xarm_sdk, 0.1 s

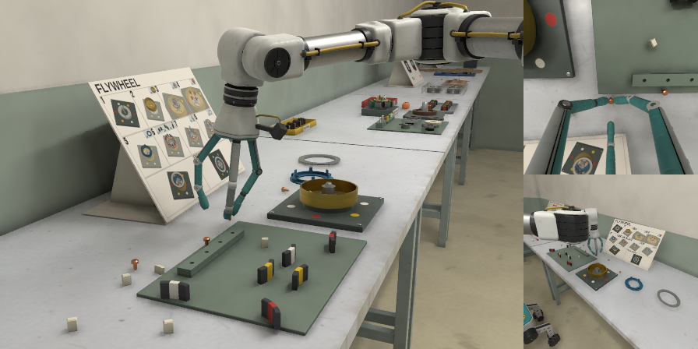R 655 -244 29, 14 0 -99, 51 86 7, 34, tips 0 -11 200, 11 7 200, -40 23 200. Base. Camera 207 598 356, 39 -88 -26, -91 -41 0
arm.set_servo_cartesian([655.1, -244.0, 28.6, 176.0, 7.0, 148.9])
arm.set_gripper_position(165)
arm.move_thumb(0.0, -11.3, 199.8)
arm.move_index(10.6, 6.6, 199.9)
arm.move_middle(-40.1, 23.0, 199.7)
base.move(0.0, 0.0, 0.0)

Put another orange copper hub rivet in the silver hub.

arm.set_servo_cartesian([645.9, -255.4, 55.1, 176.0, 7.0, 144.6])
arm.set_gripper_position(145)
arm.move_thumb(0.0, -8.7, 199.1)
arm.move_index(8.4, 2.9, 198.8)
arm.move_middle(-39.9, 22.9, 199.7)
base.move(0.0, -0.1, 0.0)
